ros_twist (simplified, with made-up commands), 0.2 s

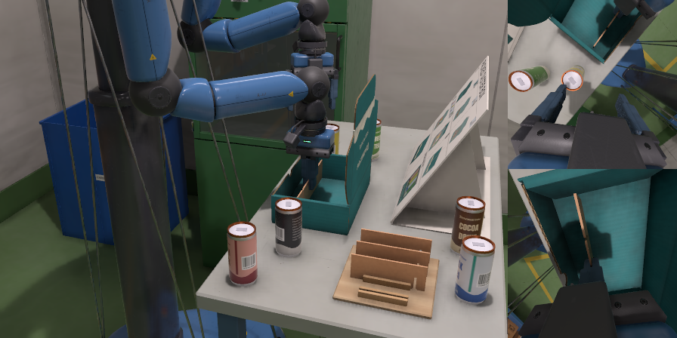R 336 -5 895, 0 0 -100, 100 0 0, 2. L 286 182 1013, 3 -12 -99, -89 -46 3, 94. Base. Camera 626 -1092 1447, -33 85 -42, 94 35 -2

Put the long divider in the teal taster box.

right_twist: {linear: {x: 0.000, y: 0.000, z: -0.014}, angular: {x: -0.01, y: 0.01, z: 0.00}}
right_gripper: {position: 0.020}
left_twist: {linear: {x: 0.000, y: 0.000, z: 0.000}, angular: {x: 0.00, y: 0.00, z: 0.00}}
left_gripper: {position: 0.094}
cmd_vel: {linear: {x: 0.000, y: 0.000}, angular: {z: 0.00}}
